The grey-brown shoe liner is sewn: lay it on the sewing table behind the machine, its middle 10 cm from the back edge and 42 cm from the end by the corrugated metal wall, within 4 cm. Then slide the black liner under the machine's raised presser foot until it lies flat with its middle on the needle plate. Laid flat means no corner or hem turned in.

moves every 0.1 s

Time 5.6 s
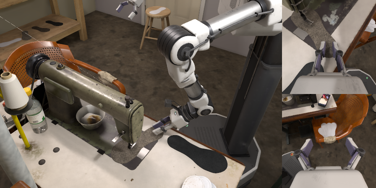C540 R481639590439563452435494576096e544532627 L523693427423564501502500600020e532588415

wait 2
L501500499
L501501499
L501502500
L500502500
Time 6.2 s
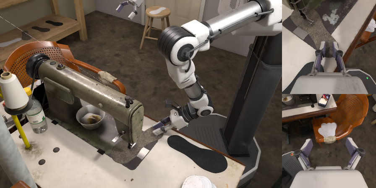C540 R481639590439563452435494576096e544532627 L523693427423564501502500600020e532588415

hold
L501500500
L502500500
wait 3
L501501500
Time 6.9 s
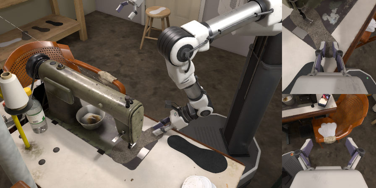C540 R481639590439563452435494576096e544532627 L523694427423564501502500600020e532589415

L501502500
L501502500
L501503500
hold
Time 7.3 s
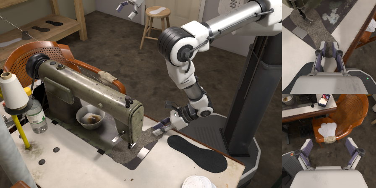C540 R481639590439563452435494576096e544532627 L523694427423563501502500600020e532590415

hold
L500503495
L498503488
L497503474500501499500
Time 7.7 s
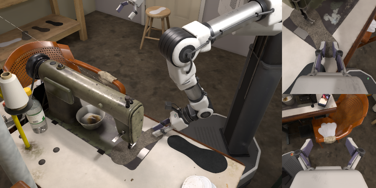C540 R481639590439563452435494576096e544532627 L522694425423563502502500600021e533589414

L496503463500502499500
L497503451500504499500
L497503446500507499500
L494503443500510499500
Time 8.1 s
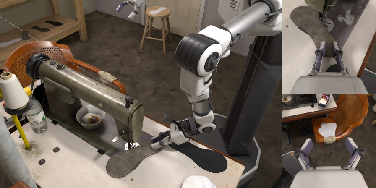C540 R481639590439563452435494576096e544532627 L520694408423563507509500600021e543585396

L489503444500513499500
L480503448500515499500
L472502452499515498500
L463502458499514498500
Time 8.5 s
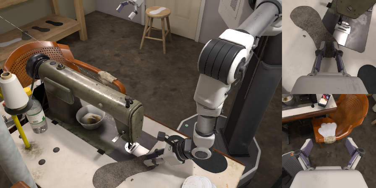C540 R481639590439563452435494576096e544533627 L512694389426564522528500596021e555582383

L457502463499513498500
L455502468499513498500
L456502471498512498500
L461502475499510499500
